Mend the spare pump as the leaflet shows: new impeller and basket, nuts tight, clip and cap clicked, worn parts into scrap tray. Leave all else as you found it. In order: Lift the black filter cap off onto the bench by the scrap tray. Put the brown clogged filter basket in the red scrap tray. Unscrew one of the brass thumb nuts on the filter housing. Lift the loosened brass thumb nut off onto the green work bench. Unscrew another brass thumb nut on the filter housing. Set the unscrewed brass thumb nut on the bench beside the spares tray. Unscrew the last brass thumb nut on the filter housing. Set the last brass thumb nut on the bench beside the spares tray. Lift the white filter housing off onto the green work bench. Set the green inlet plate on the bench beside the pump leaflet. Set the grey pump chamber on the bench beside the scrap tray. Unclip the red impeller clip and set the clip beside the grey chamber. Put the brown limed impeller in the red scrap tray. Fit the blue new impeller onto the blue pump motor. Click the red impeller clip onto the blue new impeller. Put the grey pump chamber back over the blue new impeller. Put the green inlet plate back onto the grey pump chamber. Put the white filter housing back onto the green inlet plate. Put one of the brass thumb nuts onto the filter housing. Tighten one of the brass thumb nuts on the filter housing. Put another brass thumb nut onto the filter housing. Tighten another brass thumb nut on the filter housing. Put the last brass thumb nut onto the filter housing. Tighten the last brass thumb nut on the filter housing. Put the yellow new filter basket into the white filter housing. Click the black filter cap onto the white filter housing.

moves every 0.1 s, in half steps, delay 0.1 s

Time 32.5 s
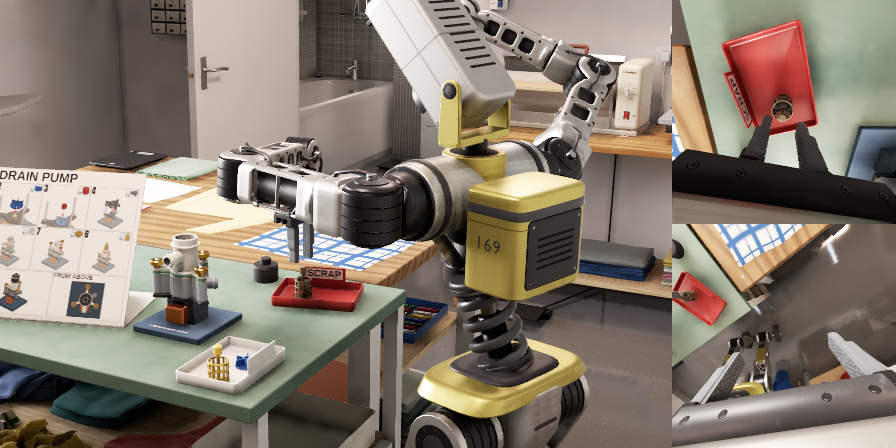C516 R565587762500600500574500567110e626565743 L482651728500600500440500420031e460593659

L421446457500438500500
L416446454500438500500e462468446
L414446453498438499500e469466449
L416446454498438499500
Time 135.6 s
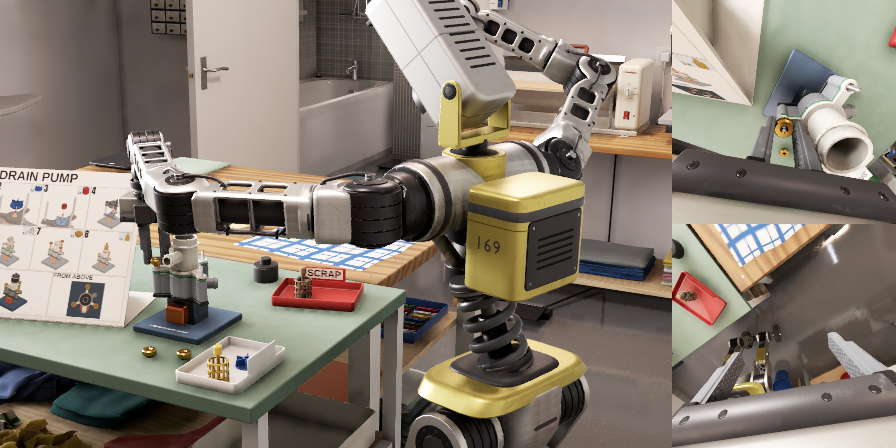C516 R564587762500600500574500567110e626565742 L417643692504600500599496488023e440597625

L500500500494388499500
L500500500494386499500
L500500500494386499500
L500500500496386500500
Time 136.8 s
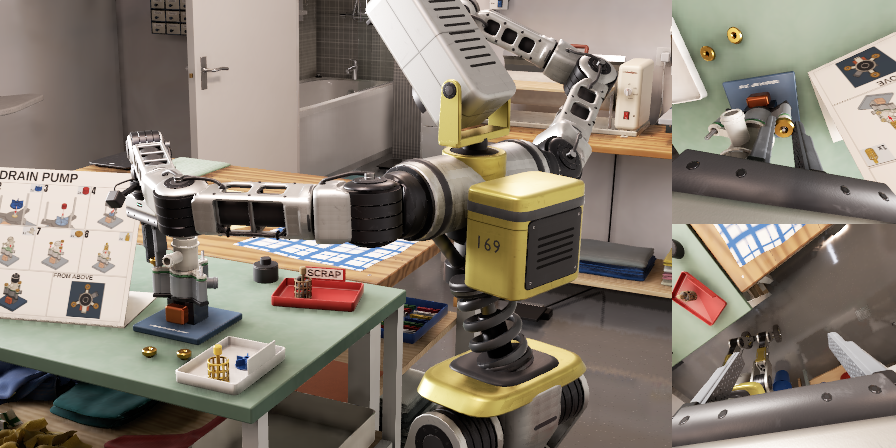C516 R564587762500600500574500567110e626564742 L417643692504600501433502574023e440598625

L500500500498508499500
L500500500501548498500
L500500500503590499500
L500500500504610500500
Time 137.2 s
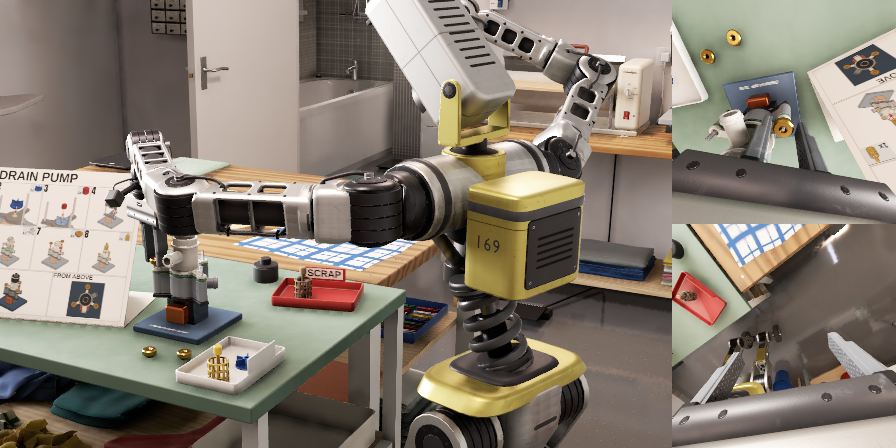C516 R564587762500600500574500567110e626565742 L416643692505600500444503583031e441597626

L500498500505614498500
L501484498505614498500
L502472501507612499500
L500476500507612499500
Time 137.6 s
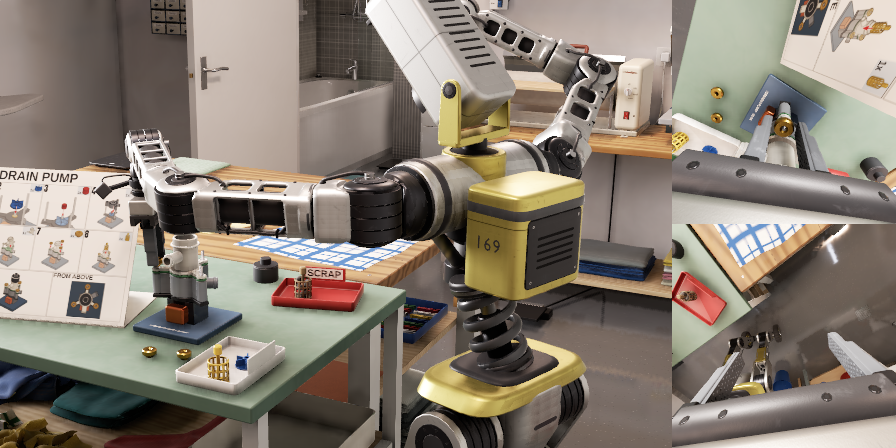C516 R564587762500600500574500567110e626565742 L417642692505600499524500597031e441596626

L500490500504614500500
L497500501504614500500
L497502501505612498500
L498500499505612498500
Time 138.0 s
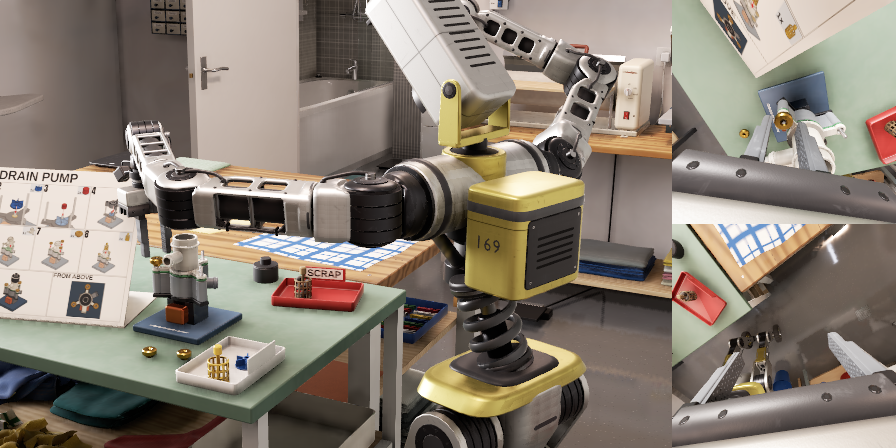C516 R564587762500600500574500567110e626564742 L416639692504600499589496545031e441595626

L500500500507614499500
L502500501507614499500
L503500499504612500500
L503500499504612500500
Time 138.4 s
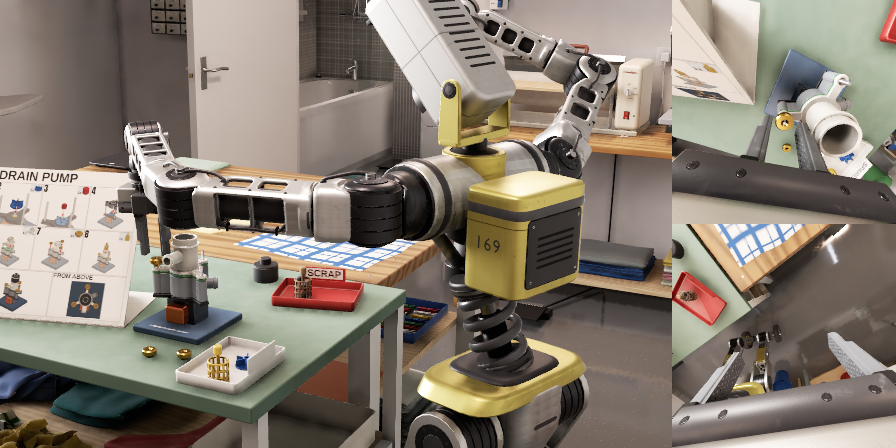C516 R564587762500600500574500567110e626564742 L416639692505600500592495462031e441595626

L500502500505614498500
L500516500505614498500
L500530500505612498500
L500524500507612499500
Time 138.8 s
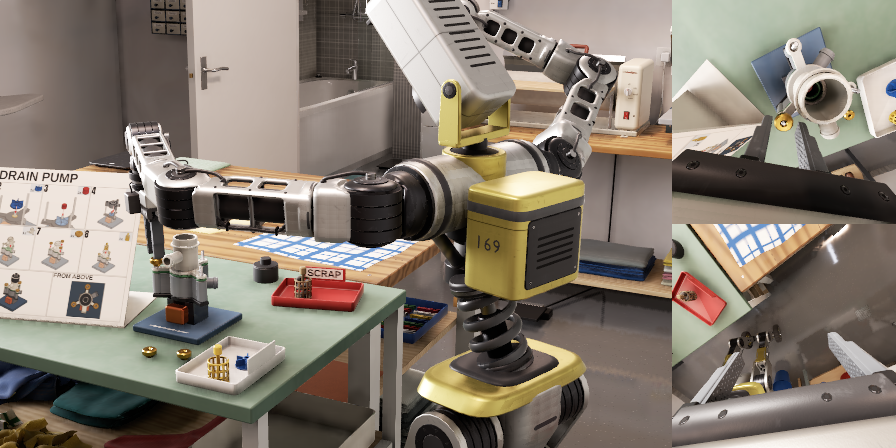C516 R564587762500600500574500567110e626564742 L417640692505600499532498405031e440595626

L500508500506614501500
L500500500504614500500
L500498500504604500500
L500498500503564499500
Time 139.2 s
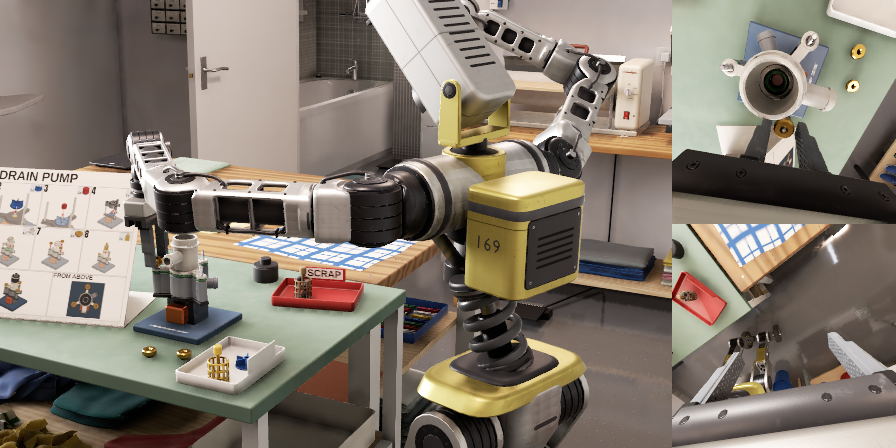C516 R564587762500600500574500567110e626564742 L417643692504600499449502414031e440596626

L498500499501524498500
L500500500500504500500
hold
hold
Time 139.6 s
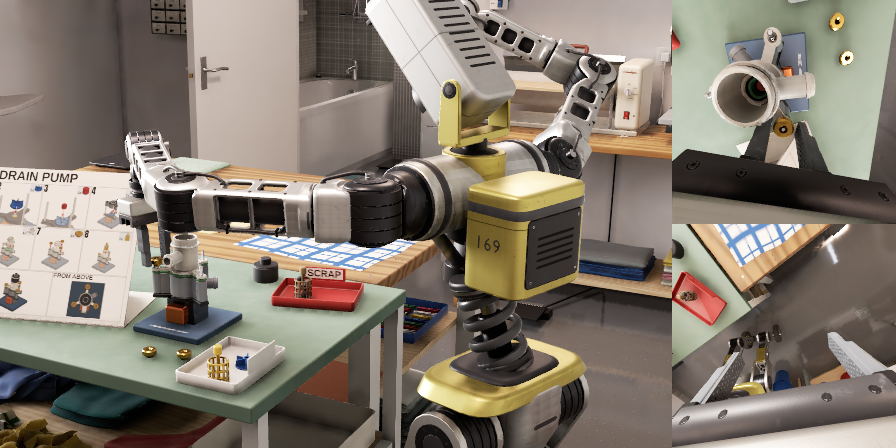C516 R564587762500600500574500567110e626564742 L416643692505600499426503432031e440596626

L500500500500500500469
hold
hold
hold
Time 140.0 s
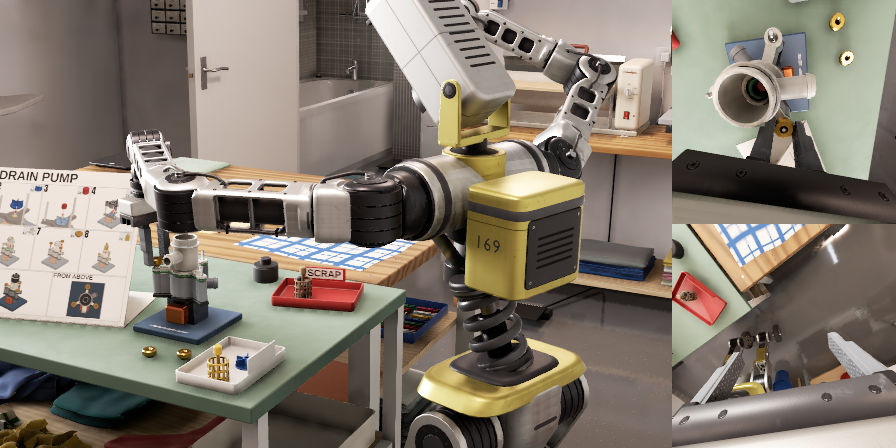C516 R564587762500600500574500567110e626564742 L417643692504600499427503432023e440596626

L499500502500492500500
L499500502498452499500
L499500502497408501500
L499500502496390500500
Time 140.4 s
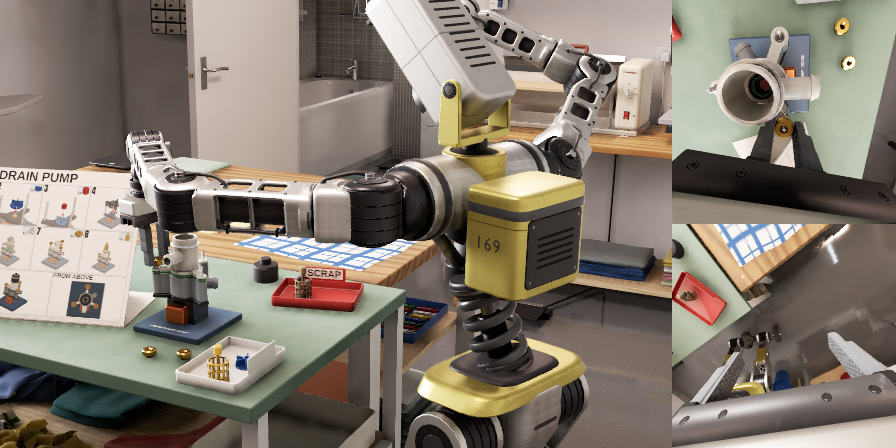C516 R565587762500600500574500567110e626564742 L417643692505600499438502422023e440596626

L499500502496386500500
L499500502495384502500
L499500502493384501500
L499500502493386501500
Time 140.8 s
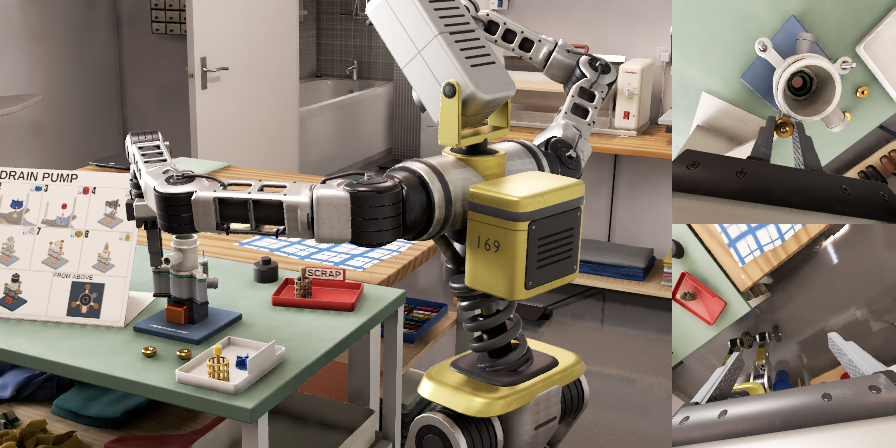C516 R564587762500600500574500567110e626564742 L417643692505600500506500400023e440597625

L500500500493386501500
L500500500494384499500
L500500500492384498500
L500500500492386498500
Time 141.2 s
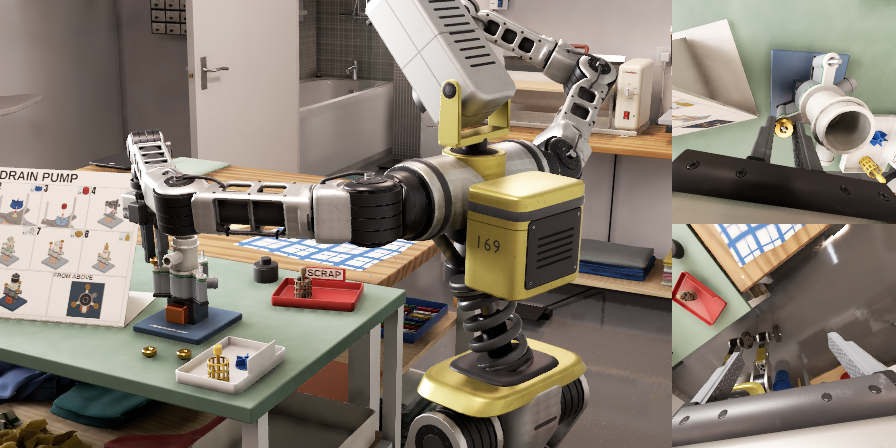C516 R564587762500600500574500567110e626564742 L417643692504600501586497449023e440597625

L500500500494386499500e499494506
L500500500495386497500
L500500500495386497500
L500500500494386499500
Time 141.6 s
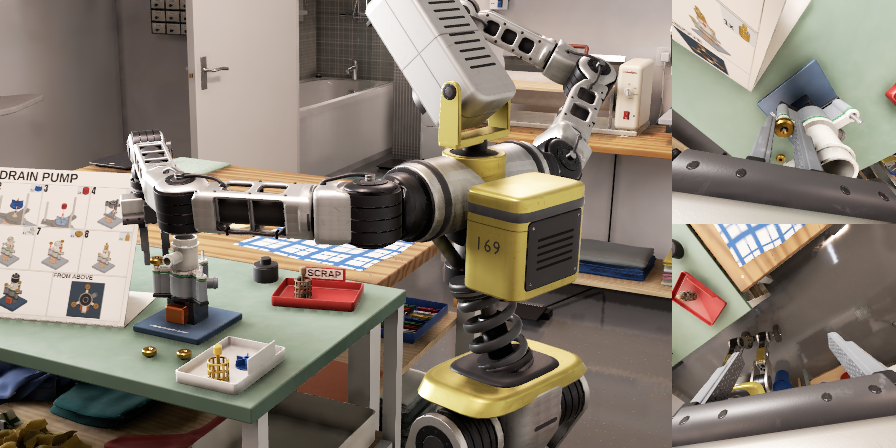C516 R564587762500600500574500567110e626565742 L417643692503600500598497521023e440597625

L500500500494394499500
L500500500496434498500
L500500500498476499510
L500500500500496500508
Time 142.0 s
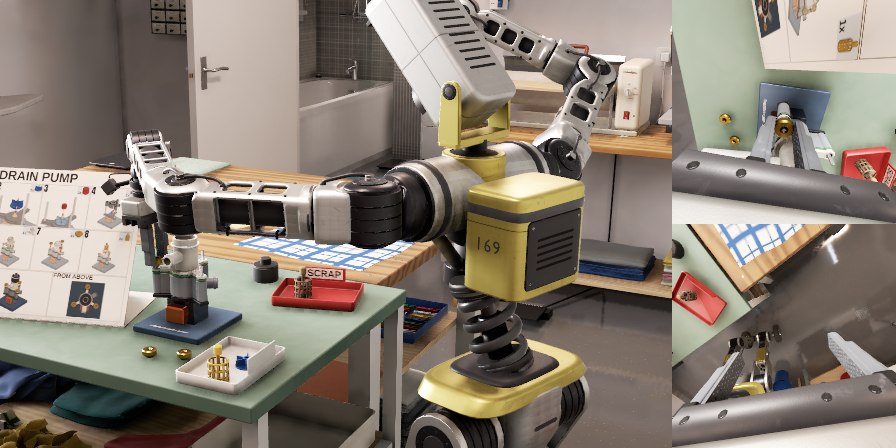C516 R564587762500600500574500567110e626565742 L417643692505600500551498586023e440597626

hold
L500500500
L500498500500508500500
L500484500503544499500
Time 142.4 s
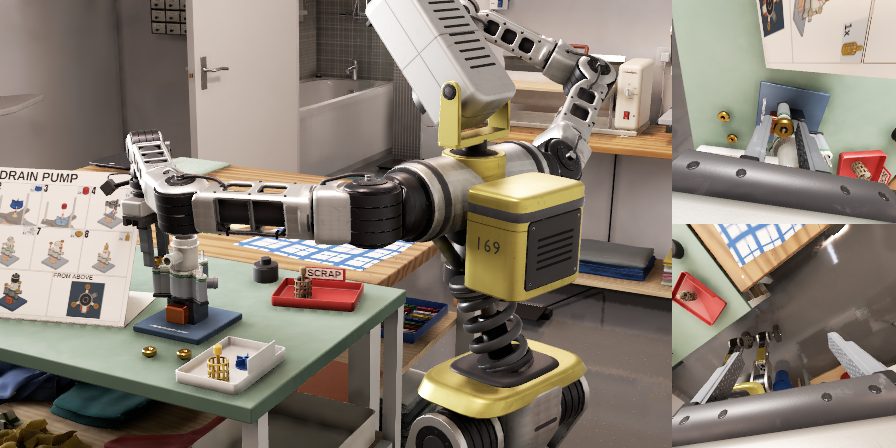C516 R564587762500600500574500567110e626565742 L417643692505600500550498587031e440597626

L500470500504582500500
L499478502504600500500
L497494501504604500500
L497500501504604500500
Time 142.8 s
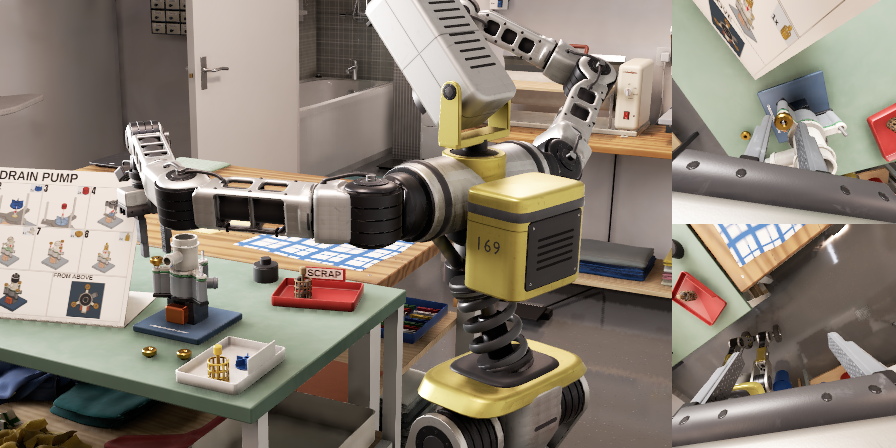C516 R565587762500600500574500567110e626565742 L416639692504600500591496542031e441595626

L498500499504604500500
L500500500504604500500
L500500500505602498500
L502500501505602498500
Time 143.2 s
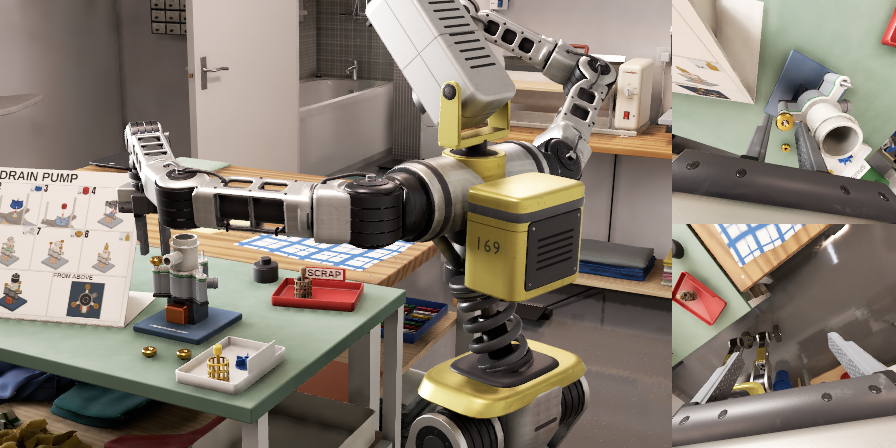C516 R564587762500600500574500567110e626565742 L416639692504600500594496466031e441595626

L504502500504604500500
L503516499504604500500
L500530500504604500500
L500524500504604500500
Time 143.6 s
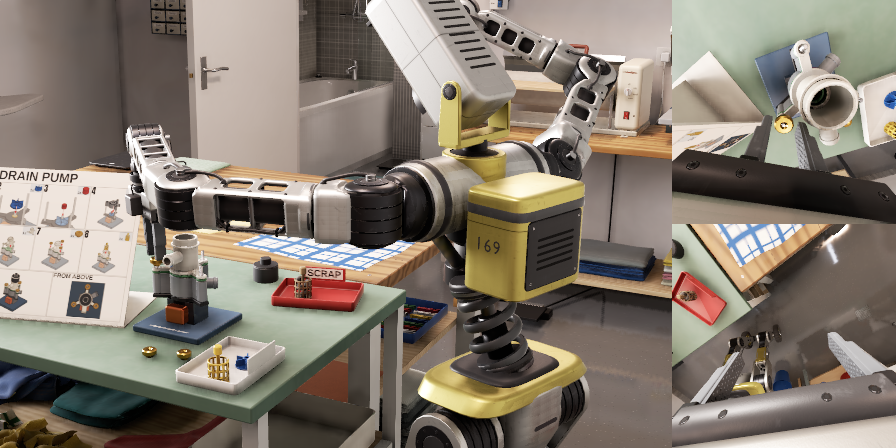C516 R565587762500600500574500567110e626565742 L417641692504600500542498409031e440595626

L500508500504604500500
L500498500505602498500
L500498500505596498500
L500500500503560499500
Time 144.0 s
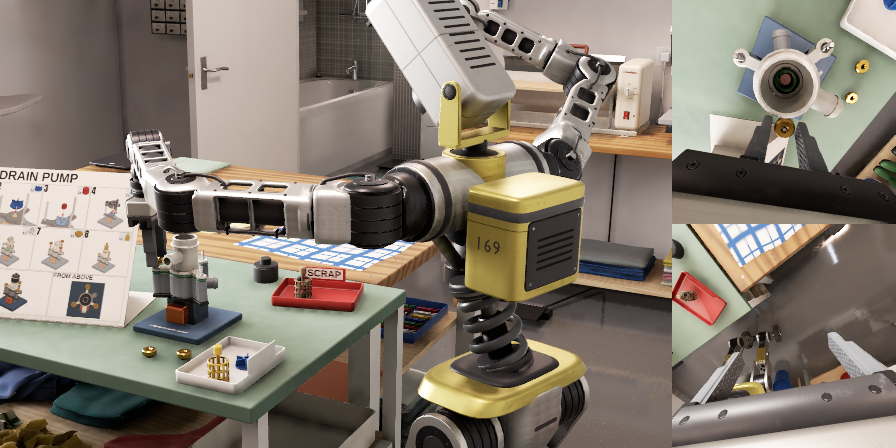C516 R564587762500600500574500567110e626565742 L417643692505600500467501406031e440596626

hold
L500500500500502500500
hold
L500500500500500500469
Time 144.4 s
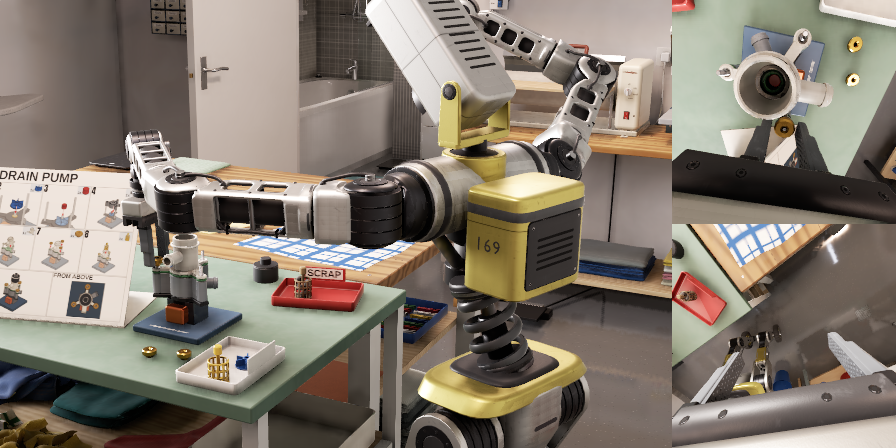C516 R564587762500600500574500567110e626565742 L417643692505600500451502413031e440596626

hold
hold
hold
L500500500500492500500
L502500501497454501500
